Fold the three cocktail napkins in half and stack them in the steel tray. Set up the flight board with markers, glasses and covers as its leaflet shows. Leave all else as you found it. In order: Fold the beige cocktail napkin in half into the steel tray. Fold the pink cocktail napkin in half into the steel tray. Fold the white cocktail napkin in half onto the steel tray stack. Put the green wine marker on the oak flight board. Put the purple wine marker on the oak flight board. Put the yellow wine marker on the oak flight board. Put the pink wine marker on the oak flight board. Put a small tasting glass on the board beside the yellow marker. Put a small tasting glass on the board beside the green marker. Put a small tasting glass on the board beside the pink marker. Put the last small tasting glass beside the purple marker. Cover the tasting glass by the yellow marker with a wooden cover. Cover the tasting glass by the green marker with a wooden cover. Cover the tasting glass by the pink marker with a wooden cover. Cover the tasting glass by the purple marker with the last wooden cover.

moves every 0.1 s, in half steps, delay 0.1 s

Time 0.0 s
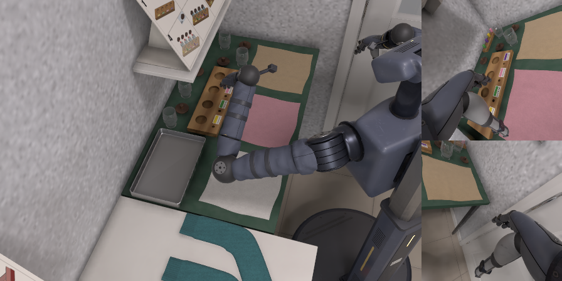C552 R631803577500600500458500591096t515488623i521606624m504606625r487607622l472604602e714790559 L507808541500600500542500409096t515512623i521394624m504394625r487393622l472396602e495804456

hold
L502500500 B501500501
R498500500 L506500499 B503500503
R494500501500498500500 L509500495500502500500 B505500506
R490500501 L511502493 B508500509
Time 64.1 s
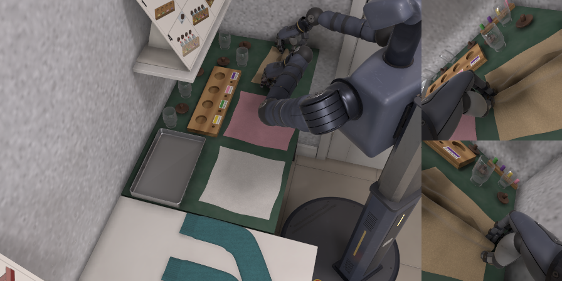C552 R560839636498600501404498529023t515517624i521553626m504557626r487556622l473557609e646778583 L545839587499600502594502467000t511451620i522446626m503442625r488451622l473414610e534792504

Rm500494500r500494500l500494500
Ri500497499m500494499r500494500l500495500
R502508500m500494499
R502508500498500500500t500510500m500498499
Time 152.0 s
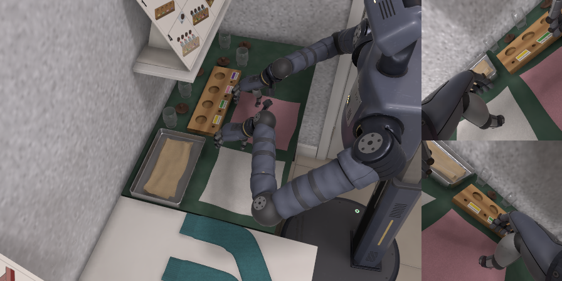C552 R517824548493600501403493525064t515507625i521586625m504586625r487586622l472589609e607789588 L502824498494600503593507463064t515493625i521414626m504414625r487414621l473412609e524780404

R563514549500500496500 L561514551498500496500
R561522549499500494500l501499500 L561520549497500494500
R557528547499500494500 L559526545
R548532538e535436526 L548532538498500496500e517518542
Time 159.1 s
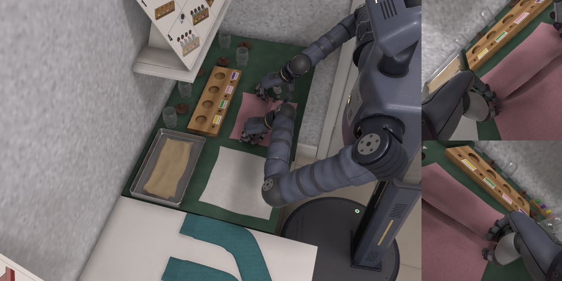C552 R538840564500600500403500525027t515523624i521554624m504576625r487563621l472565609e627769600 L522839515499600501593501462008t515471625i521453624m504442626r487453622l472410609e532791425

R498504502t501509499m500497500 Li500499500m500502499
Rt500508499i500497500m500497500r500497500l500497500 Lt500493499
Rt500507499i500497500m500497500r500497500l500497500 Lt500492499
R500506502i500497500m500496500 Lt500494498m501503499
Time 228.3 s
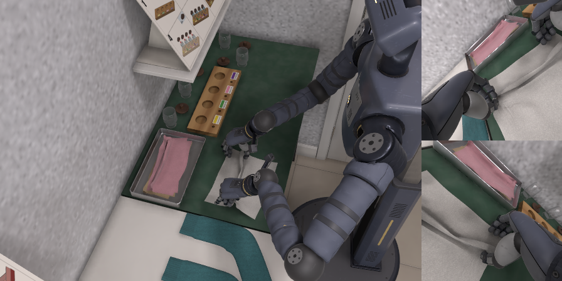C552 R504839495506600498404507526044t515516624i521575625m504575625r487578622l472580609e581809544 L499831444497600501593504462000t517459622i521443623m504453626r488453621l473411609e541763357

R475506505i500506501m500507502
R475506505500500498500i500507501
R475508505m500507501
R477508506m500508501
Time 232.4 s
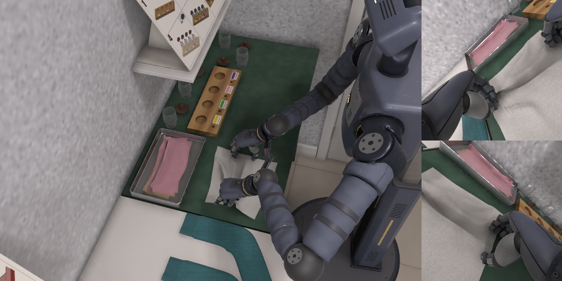C552 R511839493499600501404499527049t514515624i521580626m504579625r487580622l472582609e589812544 L499831444497600501593503462000t517459622i521443623m504453626r488453621l473411609e541763357

hold
hold
Rt501499500
R502506500
Rt502499500
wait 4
Rt500504500i500495500m500495500r500495500l500495500
hold
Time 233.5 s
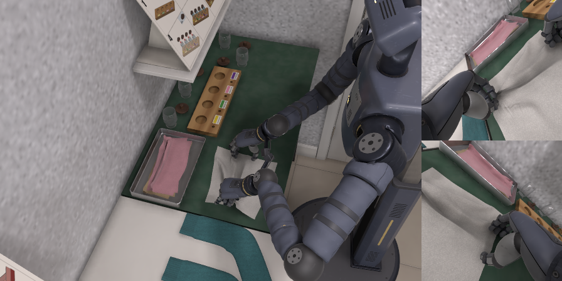C552 R511839493499600501404498527049t515515624i521580626m504579625r487580622l472582609e589812544 L499831444497600501593503462000t517459622i521443623m504453626r488453621l473411609e541763357

Rt500505500i500495500m500495500r500495500l500495500
Ri500494500m500495500r500495500l500495500
Ri500494500m500495500r500495500l500495500
Rt501505500i500494500m500495500r500495500l500495500
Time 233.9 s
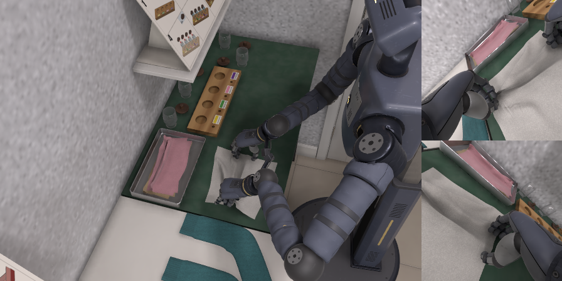C552 R512839493499600501404499527042t514516624i521574626m504573625r487574622l472576609e589812544 L499831444497600501593503462000t517459622i521443623m504453626r488453621l473411609e541763357

Ri500494500m500495500r500495500l500495500
Rt501506500i500494500m500495500r500495500l500495500
Ri500494500m500495500r500494500l500495500
Rt501507500i500494500m500495500r500494500l500495500
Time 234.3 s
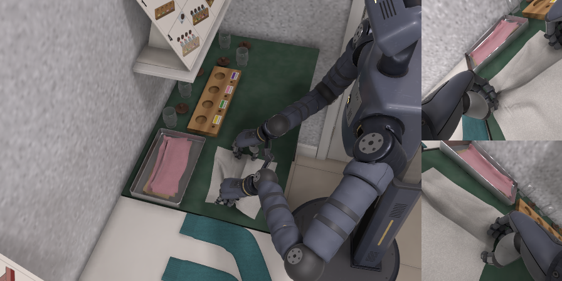C552 R512839493499600501404499527035t514517625i521566626m504567625r487567622l472570609e589812544 L499831444497600501593503462000t517459622i521443623m504453626r488453621l473411609e541763357

Rt501502499i500494499m500495500r500494500l500495500
Ri500494499m500495500r500494500l501494500
Ri500494500m500495500r500494500l501494500
Rm500495500r500494500l500495500
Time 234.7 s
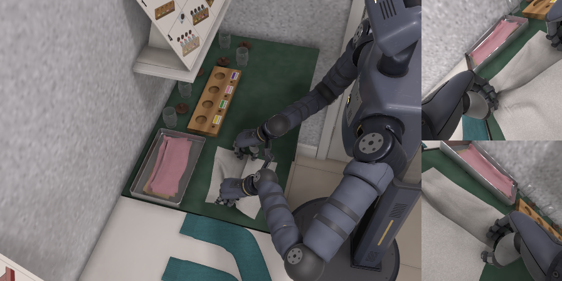C552 R512839493499600501404499527028t514517624i521559625m504561625r487560622l472563609e589812544 L499831444497600501593503462000t517459622i521443623m504453626r488453621l473411609e541763357

Ri500496500m500495500r500494500l500495500
Ri500494500m500495500r500494500l500495500
R500506502500498500500i500494499m500495500r500494500l500495500
Ri500493499m500495500r500494500l500495500
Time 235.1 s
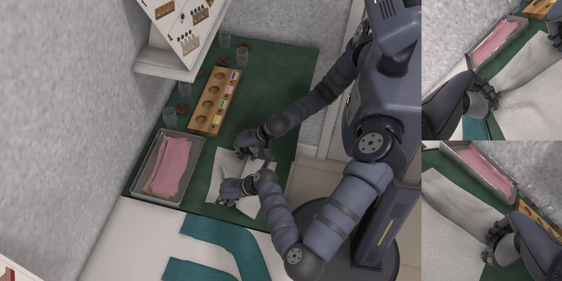C552 R511839493498600501404498527023t515517624i521555626m504555625r487553622l472557609e589812545 L499831444497600501593503462000t517459622i521443623m504453626r488453621l473411609e541763357

R502506500m500495500l500495500
Ri500499500m500497500l500495500
Rt500509500i500498499m500498499
Rt500513499i499496498m500497498
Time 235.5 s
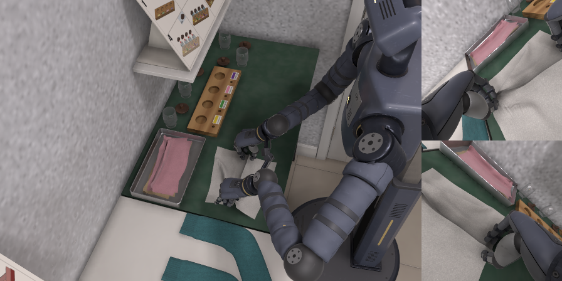C552 R511839493498600501403498526017t515518624i521549625m504552626r487547622l472551609e589812545 L499831444497600501593503462000t517459622i521443623m504453626r488453621l473411609e541763357

Rt501516498i499493497m500495498
Rt501514498
R498504502t501513498i500496499m500496500
R498504502
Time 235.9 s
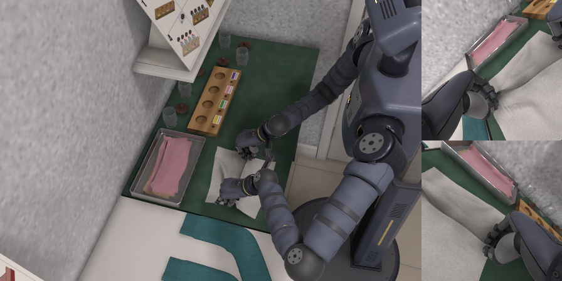C552 R512840493498600501403498526001t515529623i520543623m504547624r487547622l472549609e589812545 L499831444497600501593504462000t517459622i521443623m504453626r488453621l473411609e541763357

R498506502t500509498m500497500
Rt501511498
hold
hold
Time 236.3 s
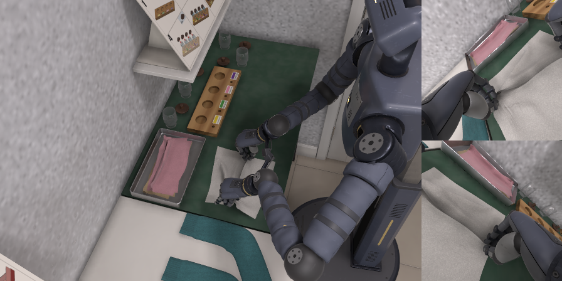C552 R512840493498600501403498526000t515530624i521543623m504545625r487547622l472549609e589812545 L499831444497600501593504462000t517459622i521443623m504453626r488453621l473411609e541763357

hold
Rt501511497
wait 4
R498504502
R498500502
R498494502
R500488502500500502500
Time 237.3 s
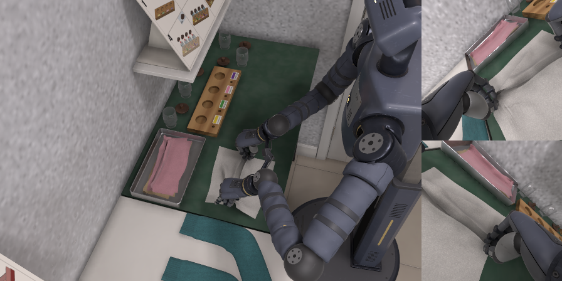C552 R512839493499600501403499526000t516531624i521544624m504545625r487547622l472549609e589812545 L499831444497600501593503462000t517459622i521443623m504453626r488453621l473411609e541763357

R502482500
R504478498502498502500i499496498
R504476498
R502478498
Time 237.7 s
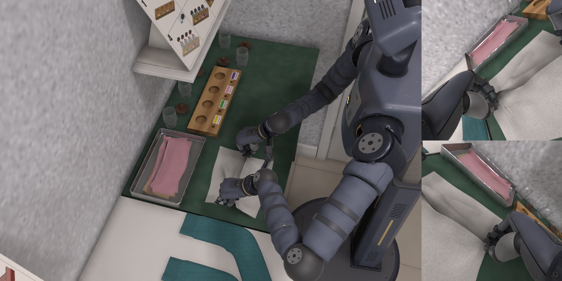C552 R512835493497600501403497525000t515533623i521545624m504544624r487547622l472549609e589812545 L499831444497600501593503462000t517459622i521443623m504453626r488453621l473411609e541763357

R502480500500500502500
R502484500
R502490500
R502492500500498500500
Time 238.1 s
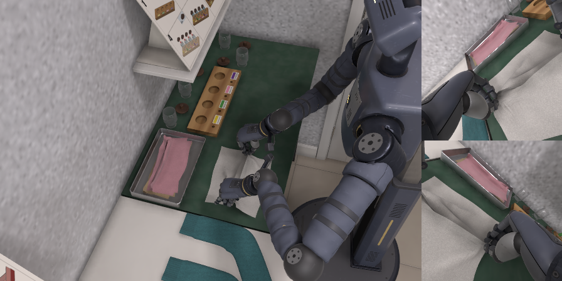C552 R513832493496600501403496525000t515533623i521546624m504544624r487547622l472549609e588811545 L499831444497600501593503462000t517459622i521443623m504453626r488453621l473411609e541763357

hold
R500498500
hold
hold
hold
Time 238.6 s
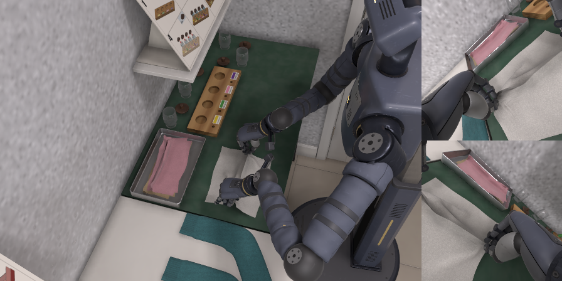C552 R513831493496600501403496524000t515533623i521546624m504544624r487547622l472549609e587811545 L499831444497600501593503462000t517459622i521443623m504453626r488453621l473411609e541763357

R502496500500500502500 L500494500502500500500
R502488500 L498488500502500502500
R504480500502500504500 L498480500502500504500
R502474500502500504500 L496474500503500506500
R502468500501500506500 L496466500503500506500
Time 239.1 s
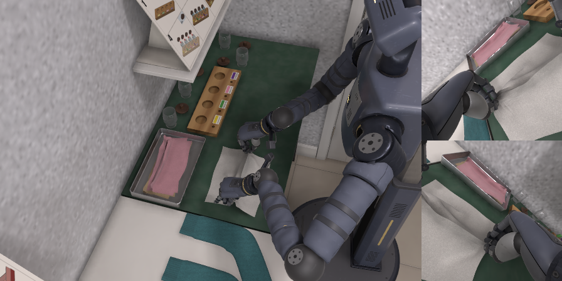C552 R513828493495600502403494524000t515533623i521546624m504544624r487547622l472549609e587811545 L499829444495600502593505462000t517459622i521443623m504453626r488453621l473411609e541762357

R502462500501500508500 L496460498503500508500
R500460500503500510500e487494505 L494458497505500509500
R498460502503500510500e483492506 L494458499505498511500
R494460501503498512500 L492460499505498511500
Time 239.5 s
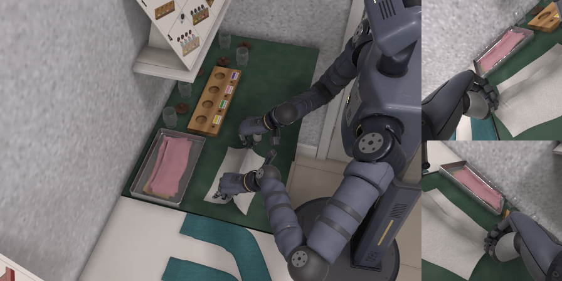C552 R513821493489599503404488524000t515533623i521546624m504544624r487547622l472549609e586811545 L498821444489599505592512463000t517459622i521443623m504453626r488453621l473411609e543759354

R492460501503498512500 L492462499505498511500
R486462502503498512500 L488462501505498513500
R481464504503498510500 L484464500505498513500
R475468505503500510500 L480468502505500511500
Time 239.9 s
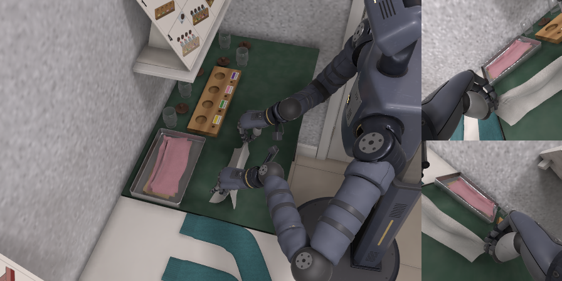C552 R511812493480598504405479523000t515533623i521546624m504544624r487547622l472549609e582809545 L495812444481598508591521465000t517459622i521443623m504453626r488453621l473411609e544757352

R471470505503500512500 L473470505503500510500
R469474505503500510500 L469474507503500510500e490490503
R469476507503500510500 L467478506503500508500
R467480506503500510500 L465480504503500508500
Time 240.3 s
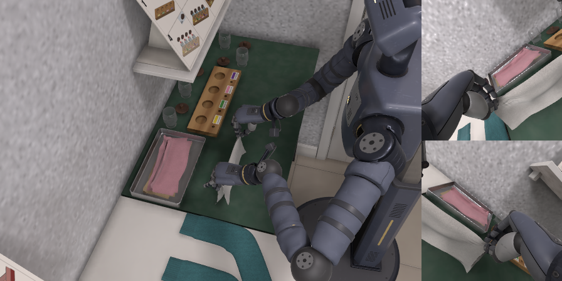C552 R505806494472596507407471522000t515533623i521546624m504544624r487547622l472549609e578808545 L490806445473596511589529465000t517459622i521443623m504452626r488453621l473411609e543755352

R467482506501500508500 L467480504503500508500
R469482505501500508500 L471482505503500508500
R475484503501500506500 L475484505503500506500
R481488504502500504500 L481488504504500504500
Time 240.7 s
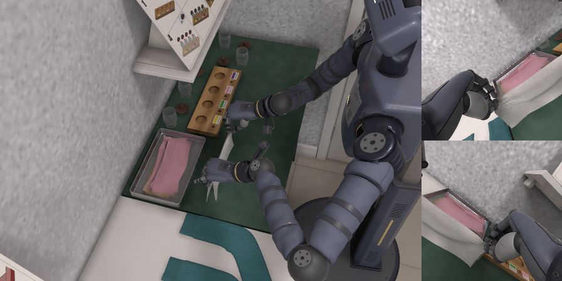C552 R497802496466594508409465521000t515533623i521546624m504544624r487547622l472549609e574806546 L482801446467594513587535466000t517459622i521443623m504452626r488453621l473411609e542755353

R488492503500500504500e491492507 L488492503502500504500
L494496501
hold
hold
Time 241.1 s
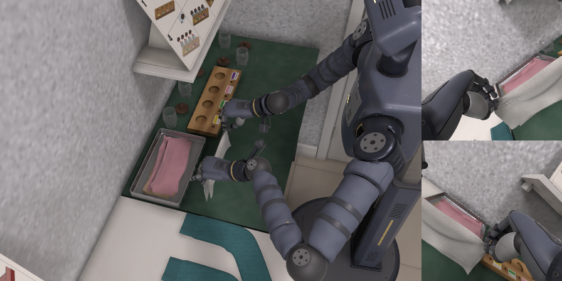C552 R494800496464593508410463521000t515533623i521546624m504544624r487547622l472549609e572804546 L479800446465593514586538467000t517459622i521443623m504452626r488453621l473411609e541755354

hold
hold
L500500500
hold
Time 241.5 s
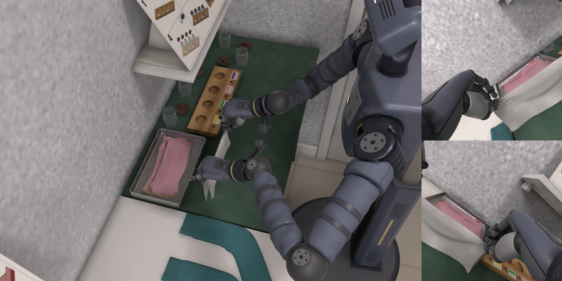C552 R494800496463593508410463521000t515533623i521546624m504544624r487547622l472549609e572805546 L479800446465593514586538467000t517459622i521443623m504452626r488453621l473411609e541755354

hold
hold
hold
hold
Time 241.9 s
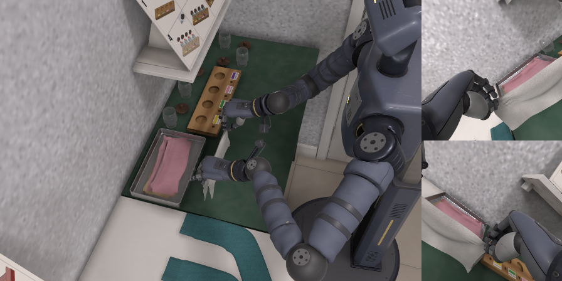C552 R495800496463593508410463521000t515533623i521546624m504544624r487547622l472549609e572805546 L479800446465593514586538467000t517459622i521443623m504452626r488453621l473411609e541755354

hold
hold
hold
hold
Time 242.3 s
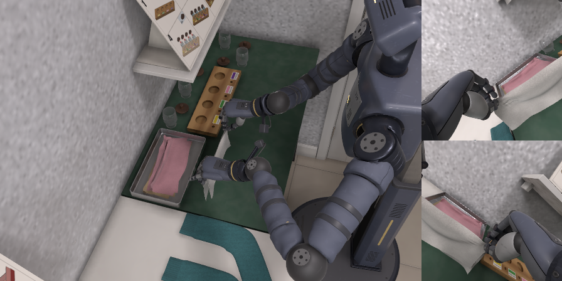C552 R495800496464593508410463521000t515533623i521546624m504544624r487547622l472549609e572805546 L479800446465593514586538467000t517459622i521443623m504452626r488453621l473411609e541755354

hold
hold
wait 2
R494498501 L496496502
R488498503 L490492503
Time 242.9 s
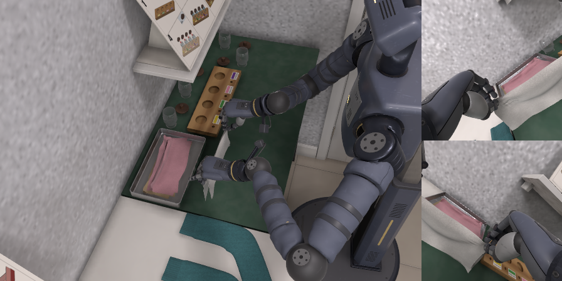C552 R494800496464593508410463521000t515533623i521546624m504544624r487547622l472549609e572805546 L479800446465593514586538467000t517459622i521443623m504452626r488453621l473411609e541755354

R481498504 L481488506
R475498505 L475488507
R469496507502498500500 L469484507
R463496508 L465480508500498500500
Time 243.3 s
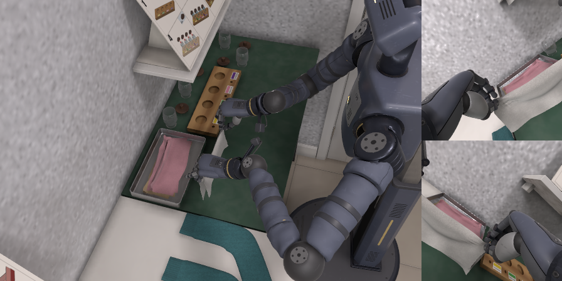C552 R491799497464593508410463521000t515533623i521546624m504544624r487547622l472549609e571804546 L476797447465593514586538467000t517459622i521443623m504452626r488453621l473411609e539754355

R459496509 L461480510
R458498511 L458484511498500498500
R458500513498500498500 L458488513
R456502513 L458494511e477494522
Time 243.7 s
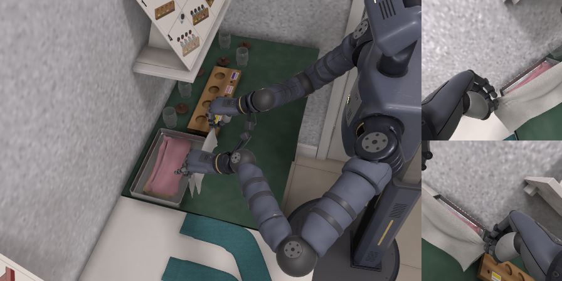C552 R482799499464593509409463520000t515533623i521546624m504544624r487547622l472549609e567801546 L467794449466593513587537467000t517459622i521443623m504452626r488453621l473411609e535753359

R456504511500500498500 L458498511500498498500e475492525
R456504513500500498500 L458500511
R458508513498500498500 L460504514498500498500
R460512514498500498500e481486504 L460508512498500496500
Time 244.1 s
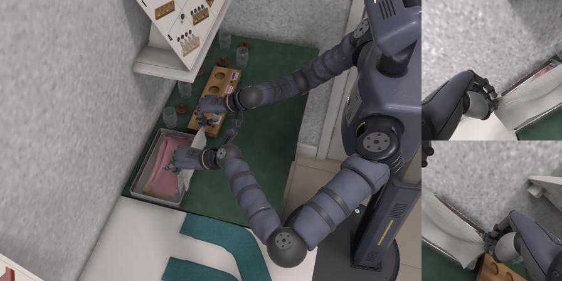C552 R473800501466594508409465520000t515533623i521546624m504544624r487547622l472549609e562798545 L458793452467593513588536467000t517459622i521443623m504452626r488453621l473411609e530752364

R464520512498500496500 L462512512498500496500
R467526510500500496500 L467520510498500496500
R471530509498500496500 L467524510498500496500
R473528509498500496500 L467526508498500496500
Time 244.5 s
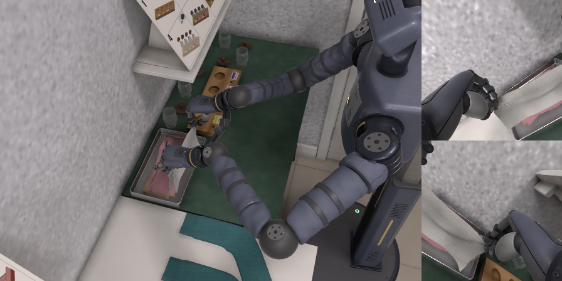C552 R465804504469595508408468521000t515533623i521546624m504544624r487547622l472549609e559796545 L450796454470595512589532467000t517459622i521443623m504452626r488453621l473411609e526753370

R473524509499500494500 L467526510498500496500
R473520507499500494500 L464526512497500494500
R475516507499500494500 L462526512497500494500
R477514507498500496500 L465524510498500496500e482498532
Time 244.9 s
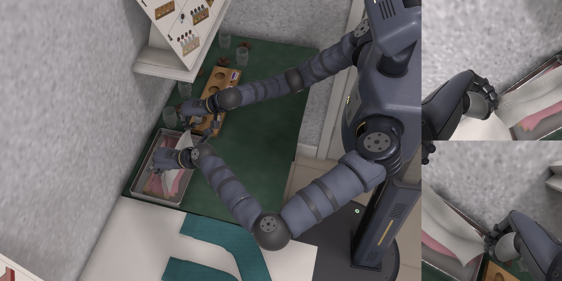C552 R459809506473596507406472521000t515533623i521546624m504544624r487547622l472549609e557795544 L443802456474596510590528466000t517459622i521443623m504453626r488453621l473411609e522754376

R479512508498500496500 L467526510498500496500
R483512506498500496500 L469526511498500496500
R485512504498500496500 L469532509
R485512504500500496500 L469532509498500498500
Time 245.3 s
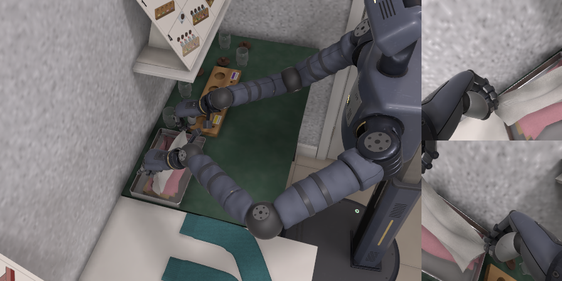C552 R455812507476597506405476521000t515533623i521546624m504544624r487547622l472549609e555792543 L436808459478597509591524466000t517459622i521443623m504453626r488453621l473411609e518755383

R487508505500500496500 L475528509498500496500
R490508503 L479520508
R494506501498500498500 L483514504
R496504502 L490510503498500500500
